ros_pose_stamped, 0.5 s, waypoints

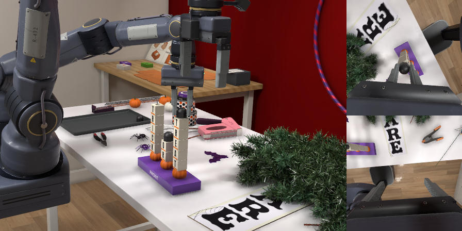R 321 -501 383, 0 0 -100, 0 -100 0, 110. L 455 -234 226, 0 0 -100, -79 62 0, 27. Base. Camera -251 -1272 571, 53 80 -27, 84 -54 3
right_pose: {position: {x: 0.3210, y: -0.5011, z: 0.3829}, orientation: {x: -1.000, y: 0.000, z: 0.001, w: 0.000}}
right_gripper: {position: 0.1100}
left_pose: {position: {x: 0.4549, y: -0.2335, z: 0.2264}, orientation: {x: 0.437, y: -0.899, z: 0.001, w: 0.000}}
left_gripper: {position: 0.0271}
base: {forward: 0.0000, left: 0.0000, turn_left: 0.000}

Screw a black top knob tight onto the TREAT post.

right_pose: {position: {x: 0.3210, y: -0.5011, z: 0.3829}, orientation: {x: -1.000, y: 0.000, z: 0.000, w: 0.000}}
left_pose: {position: {x: 0.4556, y: -0.2325, z: 0.2264}, orientation: {x: -0.104, y: -0.995, z: 0.000, w: 0.002}}
left_gripper: {position: 0.0223}
base: {forward: -0.0001, left: 0.0000, turn_left: 0.000}
